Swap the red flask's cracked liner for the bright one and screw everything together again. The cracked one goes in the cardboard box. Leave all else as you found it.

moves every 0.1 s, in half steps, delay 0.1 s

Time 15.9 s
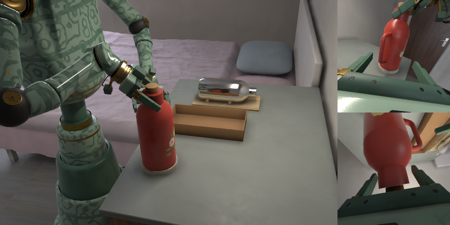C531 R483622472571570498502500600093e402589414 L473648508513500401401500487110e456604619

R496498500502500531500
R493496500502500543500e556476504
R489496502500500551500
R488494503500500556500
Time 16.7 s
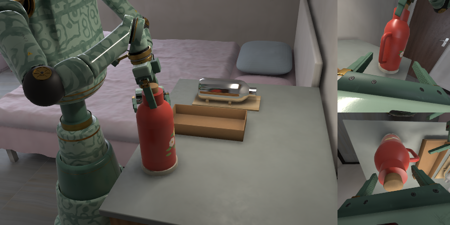C531 R478620472512599500508499600093e425576418 L473648508513500401401500487110e456604619

R494500501504558523500
R496504500503578512500
R497508499503590505500
R500510500501590502500e501492497
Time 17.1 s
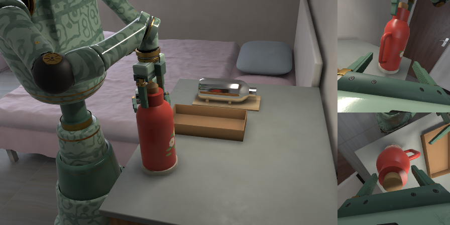C531 R478621472500600500558500581093e429571418 L473648508513500401401500487110e456604619

R500508500500582500500e499496498
R500506500499564498500
R500504500500544500500
R498502501502524499500
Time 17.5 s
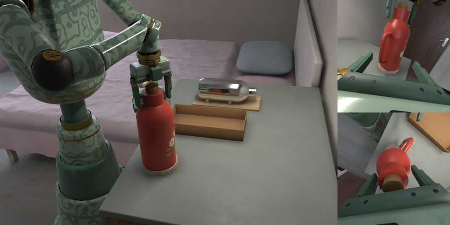C531 R478623472499600500590501544093e430570418 L473648508513500401401500487110e456604619

R498500501
hold
hold
R499498498
R498496497
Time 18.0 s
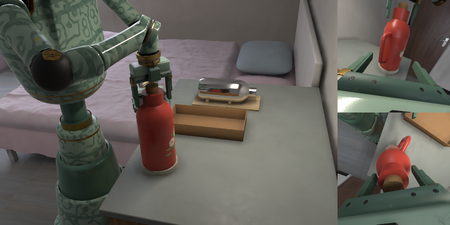C531 R478623472500600500591500541093e429570418 L473648508513500401401500487110e456604619

R496496498
R496496498
hold
hold
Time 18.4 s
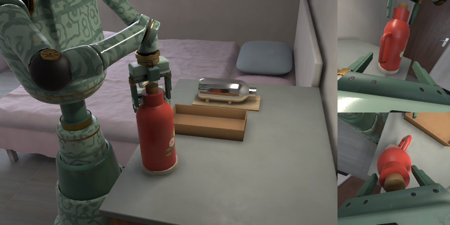C531 R477622471500600500591500541093e429569417 L473648508513500401401500487110e456604619

R498498501500500500460
R498498501500500500460
R500500500500500500460
R500500500498500501460
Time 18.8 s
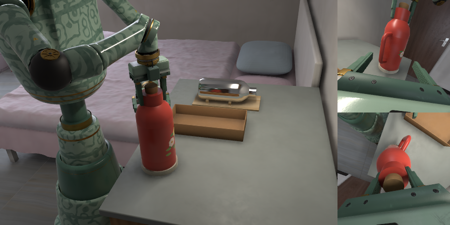C531 R477622472500600500591500541063e429569417 L473648508513500401401500487110e456604619

R498500501500500500490
R497500499500500500490
R497500499500500500490
hold
hold
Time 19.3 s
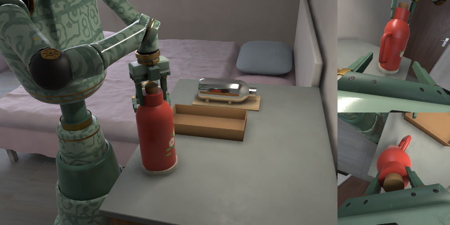C531 R477622472500600500591500541063e429569417 L473648508513500401401500487110e456604619

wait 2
R498510501
R498520501
R497528499
R497532499500498500500 L502500499
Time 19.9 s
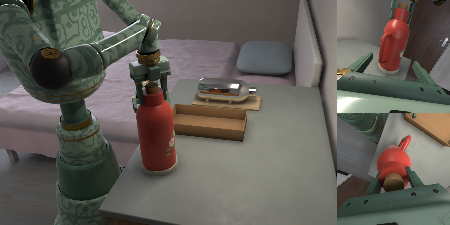C531 R477622472500600500591500541063e429569418 L473648508513500401401500487110e456604619

R497534499500486500500
R497532499500470500500
R497532499500458500500
R497532499500452500500
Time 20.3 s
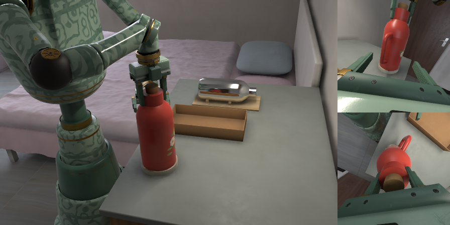C531 R477622472500600500584500555063e429570418 L473648508513500401401500487110e456604619

R497532499500448500500e487532505
R497532499500444500500e487534505
R497530499500438500500e489530504
R497528499500428500500e490528506
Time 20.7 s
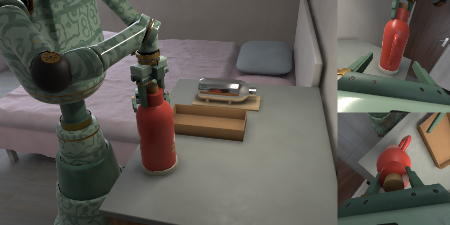C531 R477622472500600500556500583063e429572418 L473648508513500401401500487110e456604619

R497524499500408500500e488528507
R497520499500392500500e492526510
R497518499500382500500e491528508
R497518499498380501500e490530511
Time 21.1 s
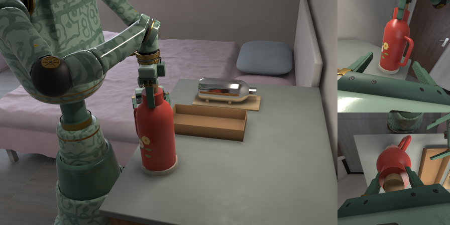C531 R477622472500600500483500599063e428575419 L473648508513500401401500487110e456604619

R497516499498380501500e491532512
R497516499498382501500e491532512
R497518499498382501500e491530512
R497518499498382501500e489530513
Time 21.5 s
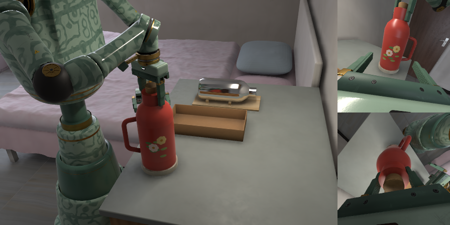C531 R477622472500600501414500550063e427579421 L473648508513500401401500487110e456604620

R497516499498380501500e489532516
R497518499498382501500
R497518499498380501500
R497518499497380499500e488534519
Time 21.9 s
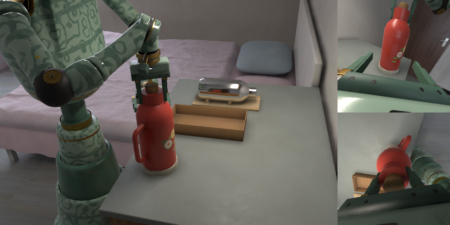C531 R477622472500600501406500465063e426583423 L473648508513500401401500487110e456604619

R497518499497380499500e487538521
R497518499500380500500e489526513
R497518499500382500500e491518508
R497518499499382498500e491514505
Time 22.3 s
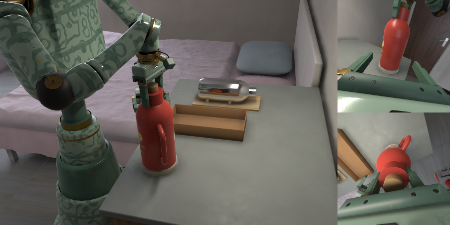C531 R477622472500600500468500405063e425586425 L473648508513500401401500487110e456604619

R497516499500380500500e493512504
R497518499500382500500e491514505
R497516499500380500500e491516508
R497516499500382500500e491518508
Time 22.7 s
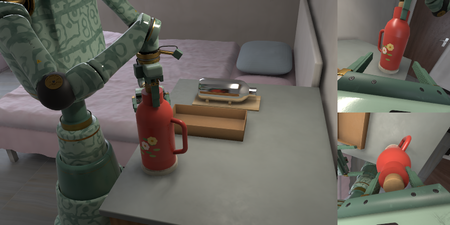C531 R477622472500600500553500415063e425587426 L473648508513500401401500487110e456604619

R497518499500382500500
R497518499500390500500
R497518499500428500500
hold
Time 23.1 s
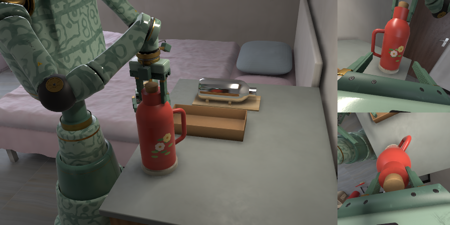C531 R477621472500600500596500472063e425589427 L473648508513500401401500487110e456604619

hold
hold
R497508499
R497500499500498500516
R497498499
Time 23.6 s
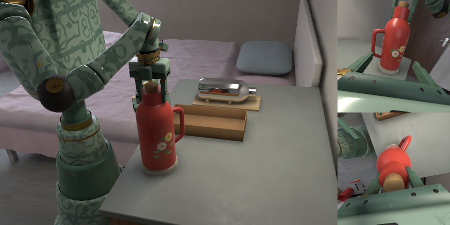C531 R477622472499600500596501474079e425589427 L473648508513500401401500487110e456604619

hold
hold
R500498500500508500500
R500500500500550500500
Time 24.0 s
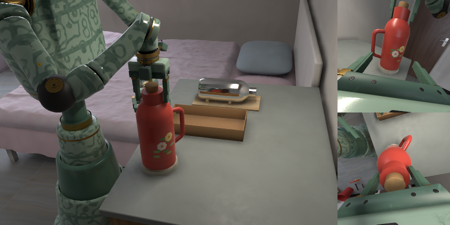C531 R477621472500600500596500472079e425588427 L473648508513500401401500487110e456604619

R500500500500594500500e504482486
R500498500500614500500
R500498500500618500500
R500498500499618498500e504478486
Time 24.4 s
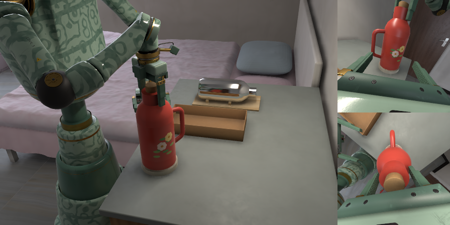C531 R477621472499600500548500412079e426583423 L473648508513500401401500487110e456604619

R500500500499618498500
R500500500502618499500
R500500500502618499500
R500498500500618500500e504480491
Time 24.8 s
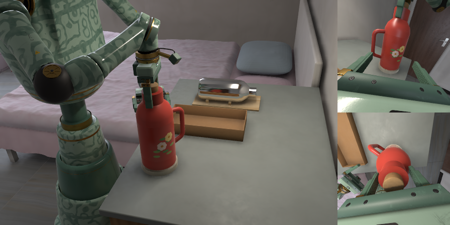C531 R477621472500600500463500407079e427578420 L473648508513500401401500487110e456604619

R500498500500618500500
R498500501500618500500
R497500499500618500500
R498498501502620499500e505480493
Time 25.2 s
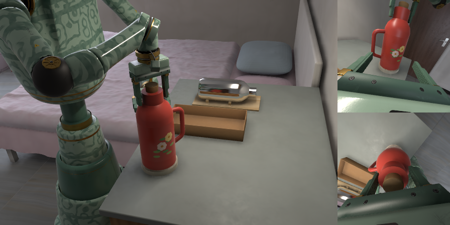C531 R477621471500600500405500470079e429572418 L473648508513500401401500487110e456604619

R500498500502618499500
R500500500500616500500
R500500500500618500500
R500500500500618500500e504482495
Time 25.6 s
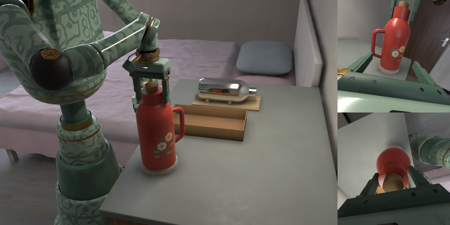C531 R477621472500600500417500555079e430568417 L473648508513500401401500487110e456604619

R500498500502618499500
R498498501502618499500
R498498501502610499460e502486496
R500500500500568500460
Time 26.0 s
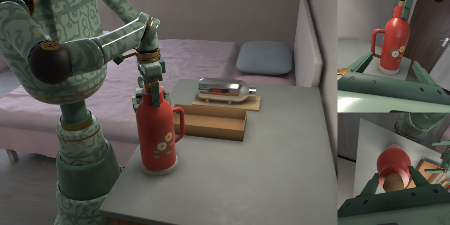C531 R477621472500600500488500599071e430564416 L473648508513500401401500487110e456604619

R500500500501524502460
R500500500501504502490
R498502501500500500490
R497510499500500500490
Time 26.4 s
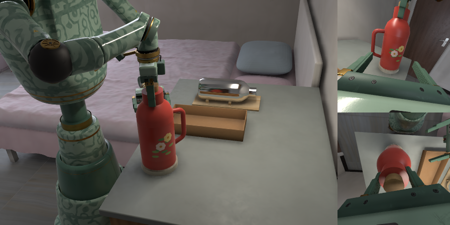C531 R477621472500600500499500600065e431564416 L473648508513500401401500487110e456604619

R499518498501494502500
R499520498501462502500
R499520498501424502500
R499520498499400503500
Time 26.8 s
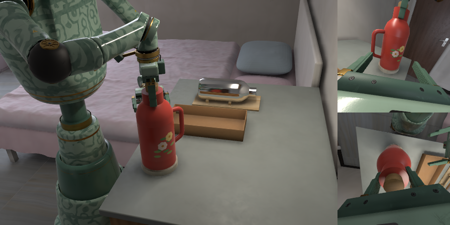C531 R477621472500600500472500596065e430565416 L473648508513500401401500487110e456604619

R497520499498390501500
R497520499498384501500e491534508
R497520499498382501500e492536510
R497520499498382501500e492534510
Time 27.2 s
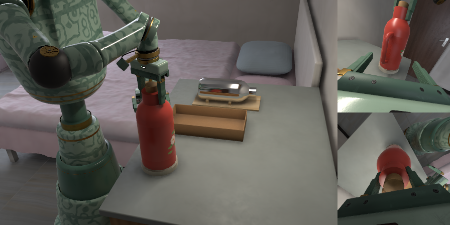C531 R477621472500600501410500543065e429569417 L473648508513500401401500487110e456604619

R497520499498384501500
R497520499498384501500
R497520499497384499500
R497520499497384499500
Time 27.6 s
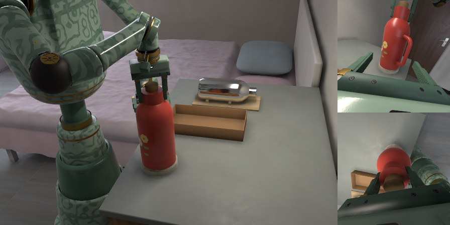C531 R477621472500600501408500461065e429572418 L473648508513500401401500487110e456604619

R497520499497382499500e491534512
R497520499497382499500e489538513
R496520500498384501500e489534513
R496520500498384501500e488534512
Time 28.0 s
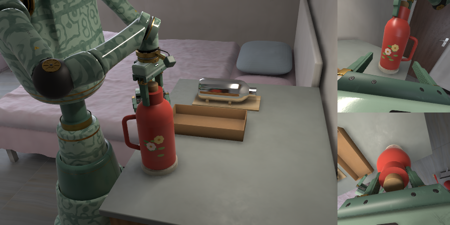C531 R478621472500600500471500404065e428577420 L473648508513500401401500487110e456604619

R495520499498384501500e488534512
R496520498498384501500e488534514
R496520498498384501500e488534514
R496520498498384501500e489534516
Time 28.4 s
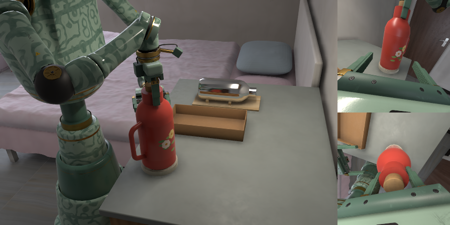C531 R478620472500600501553501415065e427581423 L473648508513500401401500487110e456604619

R496520498498382501500e487536517
R496520498497384499500e486538520
R496520498499392498500e486536520
R498520497500432500500e488528514
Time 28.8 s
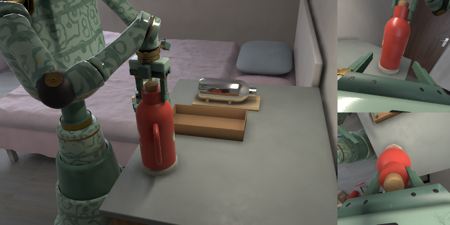C531 R477620472500600500598500482065e426586425 L473648508513500401401500487110e456604619

R498520497500472500500
hold
hold
R496510498
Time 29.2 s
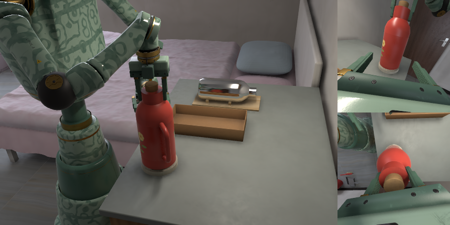C531 R477620472500600500600500493065e426586426 L473648508513500401401500487110e456604619

R496502498500500500515
R498500497
hold
hold
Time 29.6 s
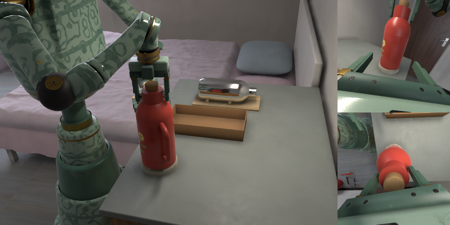C531 R477620471499600501600501493080e426586425 L473648508513500401401500487110e456604619

R499500503499506498500
R500500500499546498500
R500500500500588500500
R500498500500610500500e506476487
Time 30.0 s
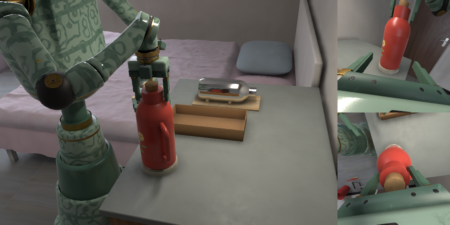C531 R477620472500600500592500461080e426584424 L473648508513500401401500487110e456604619

R500498500500614500500
R500498500500612500500
R499500498502612499500
R499500498502612499500e503482489
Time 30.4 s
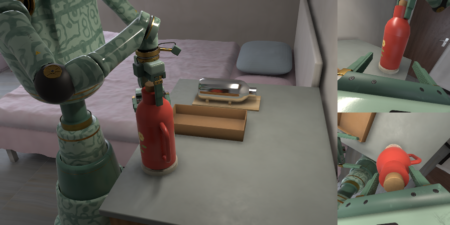C531 R477620471500600500532500405080e427578421 L473648508513500401401500487110e456604619

R498500501500614500500
R500498500500614500500
R500498500500612500500
R498500501502612499500e500484493
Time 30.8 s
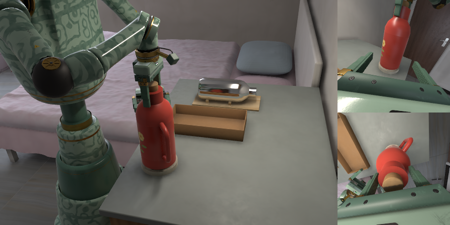C531 R477620471500600500450500414080e429573418 L473648508513500401401500487110e456604620

R498500501502612499500
R500500500500612500500
R500498500500612500500
R500498500500612500500e504484495
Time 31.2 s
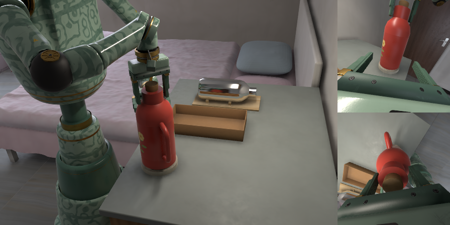C531 R477620472500600500402500480080e429569417 L473648508513500401401500487110e456604619

R500500500500612500500
R498500501503612501500
R498498501502614499500
R498498501500614500500
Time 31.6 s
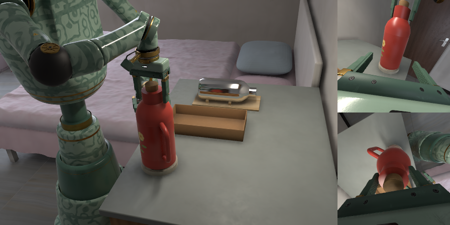C531 R477620471500600500414500552080e430566416 L473648508513500401401500487110e456604619

R500500500500612500500
R500500500502612499500e503486498
R500500500502604499460
R500498500500566500460
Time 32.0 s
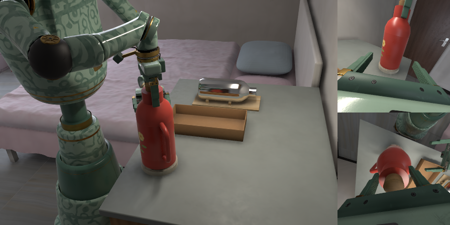C531 R477620472500600500490500599080e431561416 L473648508513500401401500487110e456604620

R500498500501524502460
R498498501501504502490
R498500501500500500490
R498508501500498500490
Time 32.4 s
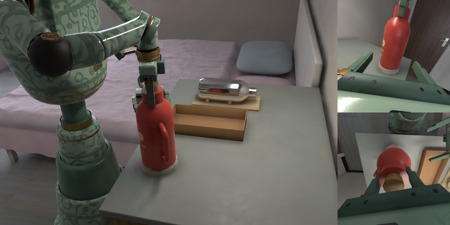C531 R477620472500600500501500600064e432560416 L473648508513500401401500487110e456604620

R500518500500492500500
R500518500500462500500
R499518498500428500500
R497518499500406500500
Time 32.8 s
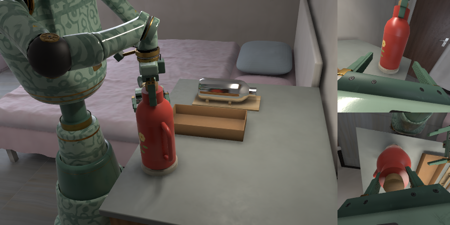C531 R477620472500600500474500597064e431561416 L473648508513500401401500487110e456604619

R497518499498394501500e491532505
R497518499498388501500
R497518499498388501500
R498518501498388501500
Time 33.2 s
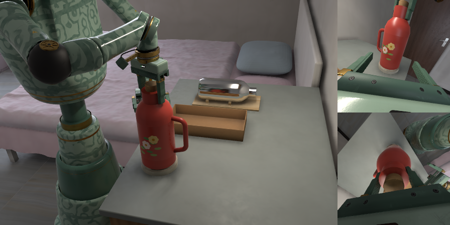C531 R477620472500600501413500549064e430565416 L473648508513500401401500487110e456604619

R497518499498388501500
R497518499498388501500
R497518499497388499500e493532509
R497518499497388499500e492534510
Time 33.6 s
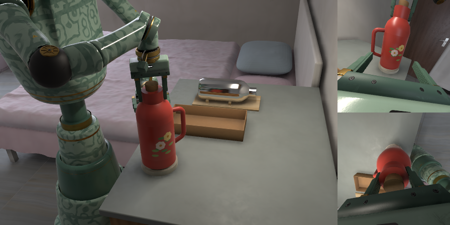C531 R477620472500600501405500469064e429569417 L473648508513500401401500487110e456604619

R497518499497388499500e492532510
R497518499497388499500e492530510
R497518499497388499500e492530510
R497518499499388498500e491530508
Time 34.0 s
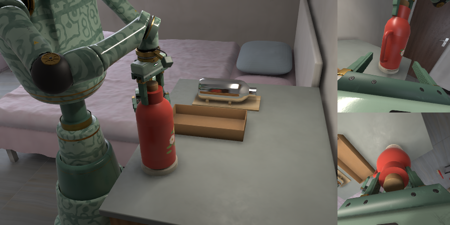C531 R477620472500600500458500409064e429573419 L473648508513500401401500487110e456604619

R497518499500386500500e490532511
R497518499498386501500e490532511
R497518499500394500500e490530511
R496518498500432500500e491524508
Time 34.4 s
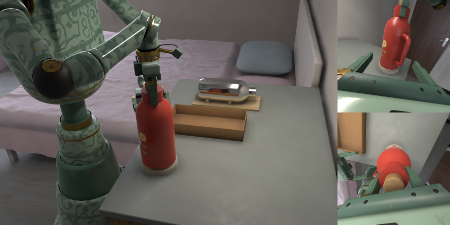C531 R478620472500600500536500407064e428577420 L473648508513500401401500487110e456604619

hold
hold
hold
R496510498
R496500498
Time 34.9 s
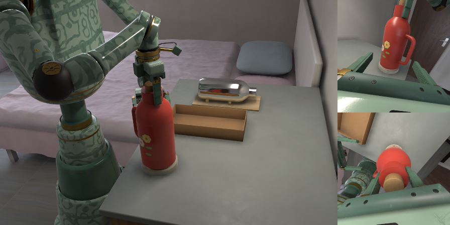C531 R477620472500600500546500411064e428578420 L473648508513500401401500487110e456604619

R497486499
R497472499
R498468501
R498476501
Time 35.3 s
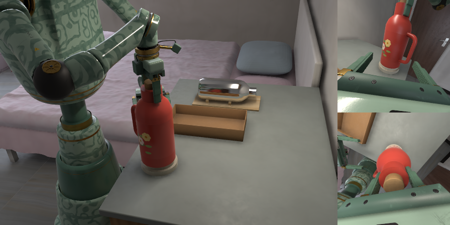C531 R477617471500600500547500412064e428575420 L473648508513500401401500487110e456604619

R500486500
hold
hold
hold
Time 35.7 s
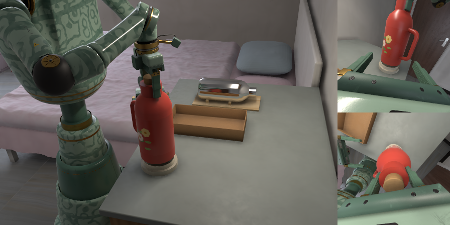C531 R477614471500600500547500412064e429573419 L473648508513500401401500487110e456604619

hold
R498486501
R498472501
R498448501
R500426500
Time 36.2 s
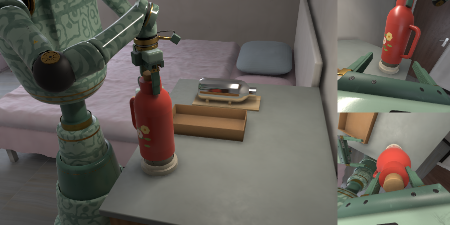C531 R477608472500600500547500412064e431568418 L473648508513500401401500487110e456604619

R500406500
R501396502
R498392501
R498388501
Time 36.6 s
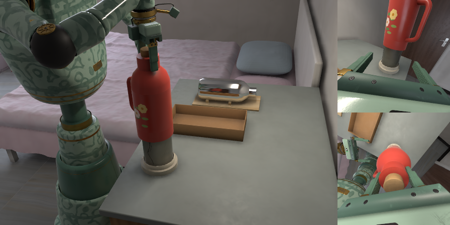C531 R477587472499600500547500412064e434551416 L473648508513500401401500487110e456604619

R500390500
R502392499
R507400496500510500500
R516414488499524498500
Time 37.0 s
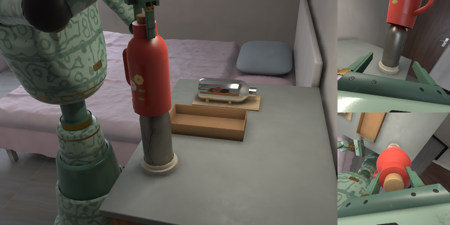C531 R478565471499600500544501410064e435532417 L473648508513500401401500487110e456604619

R534438475499544498500
R551462461502566499500
R566480450502584499500
R575492442499596498500
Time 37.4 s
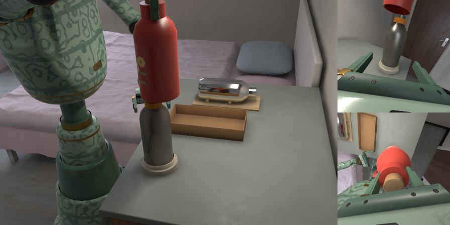C531 R488556463499600501499501400064e435522420 L473648508513500401401500487110e456604619

R575502442497600499500
R572510444499602498500
R562528452499596498500
R550548459500588500500
